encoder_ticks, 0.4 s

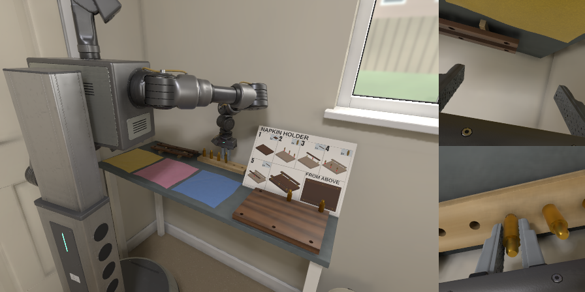R joints 84 44 -107 97 -66 -14 153, 529 -340 53, 12 -3 -99, 20 98 0, 18. L joints -21 0 -9 139 1 -58 -1, 424 187 115, 85 -15 -50, 14 99 -6, 110. Torso joints 780. Base. Camera -560 -684 576, 88 31 -37, 35 -94 3
3001,2549,825,3153,1300,1891,3791,18,1804,2043,1942,3630,2058,1392,2035,110,780,0,0,2048

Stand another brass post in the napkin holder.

3030,2573,842,3231,1253,1897,3845,0,1803,2043,1942,3630,2058,1392,2035,110,780,0,0,2048
